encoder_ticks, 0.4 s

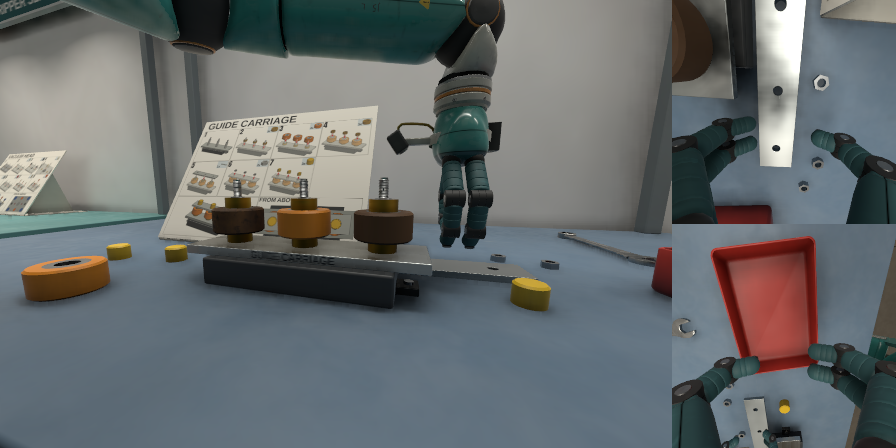R joints 120 93 -73 117 -67 98 53, 424 -290 120, -6 0 -100, -100 -1 6, 46, tips 0 -32 130, 12 31 130, -12 31 131. L joints 128 36 -84 84 -76 85 76, 509 -33 44, 0 0 -100, 100 0 0, 56, tips 0 37 135, 12 -36 137, -12 -36 137. Torso joints 370. Base. Camera 182 26 102, 95 27 -14, 27 -96 0
3415,3106,1222,3379,1283,3163,2646,46,0,-32,130,12,31,130,-12,31,131,3504,2456,1088,3009,1182,3018,2907,56,0,37,135,12,-36,137,-12,-36,137,370,0,0,2048

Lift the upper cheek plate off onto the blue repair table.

3415,3106,1222,3379,1283,3163,2646,46,0,-32,130,12,30,130,-12,32,130,3484,2457,1079,3042,1161,2989,2934,57,0,38,137,12,-37,138,-12,-37,138,370,0,0,2048
